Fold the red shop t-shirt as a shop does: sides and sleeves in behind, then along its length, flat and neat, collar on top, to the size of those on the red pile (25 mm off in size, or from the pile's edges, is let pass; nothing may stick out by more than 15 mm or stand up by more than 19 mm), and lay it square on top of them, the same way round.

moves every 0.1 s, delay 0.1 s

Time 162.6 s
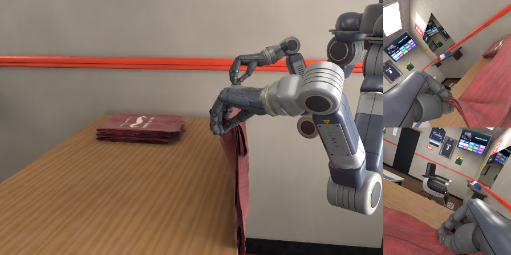C516 R539557596453585475412455511000t515541625i523551626m502549625r488547622l473548609e612597598 L517557447460584537562554444000t515453624i523443627m504453625r488453622l473451610e585589440

B515500499
B516500500
B517500500
B517500500
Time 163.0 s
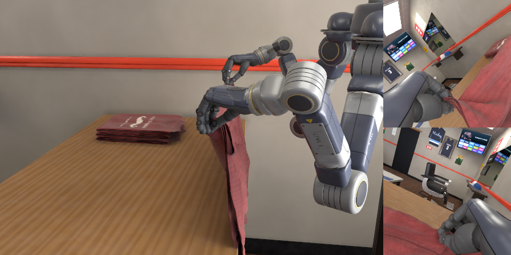C516 R532557597453585475412455511000t515541625i523551626m502549625r488547622l473548609e605597600 L510556448460584537562554444000t515453624i523443627m504453625r488453622l473451610e578589441

B517500500
B517500500
B517500499
B517500499
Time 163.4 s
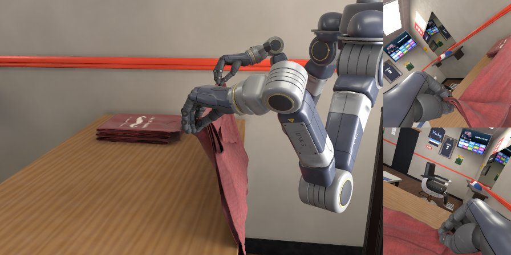C516 R525557598453585475412455511000t515541625i523551626m502549625r488547622l473548609e597597601 L502557449460584537562554443000t515453624i523443627m504453625r488453622l473451610e570589442

B517500500
B517500500
B517500500
B517500500
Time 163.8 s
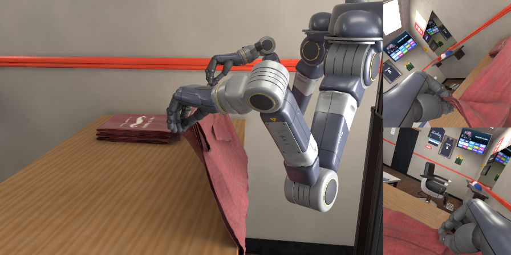C516 R517557600453585475412455511000t515541625i523551626m502549625r488547622l473548609e590597602 L495557450460584537562554443000t515453624i523443627m504453625r488453622l473451610e563589443

B517500500
B518500500
B518500500
B517500499
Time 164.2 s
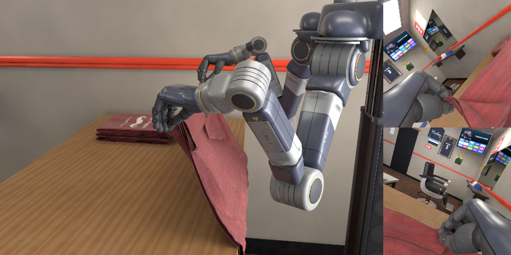C516 R510557601453585475412455511000t515541625i523551626m502549625r488547622l473548609e582597603 L487556451460584537562554443000t515453624i523443627m504453625r488453622l473451610e555589444

B516500499
B517500500
B517500500
B516500500
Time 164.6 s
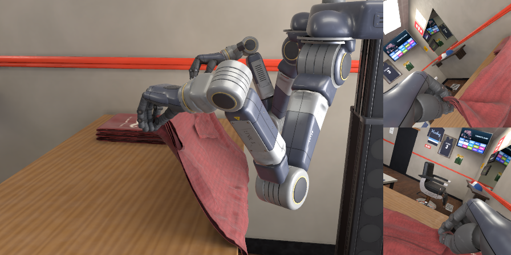C516 R503557602453585475412455511000t515541625i523551626m502549625r488547622l473548609e575597604 L480556453460584537562554443000t515453624i523443627m504453625r488453622l473451610e548589445

B516500500
B516500500
B515500499
B515500499
